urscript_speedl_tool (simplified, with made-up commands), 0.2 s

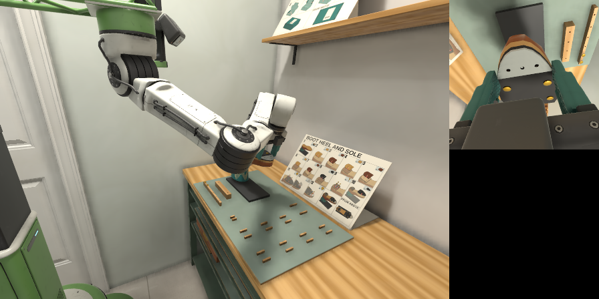R 184 317 812, -15 95 29, -89 0 -45, 69. Base. Camera 1365, 1 35 94, 100 -2 0

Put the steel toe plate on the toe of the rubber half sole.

speedl(in_tool([0.000, 0.000, 0.000, 0.00, 0.00, 0.00]), a=5)
rq_move(27)
set_base([0.000, 0.000, 0.00])
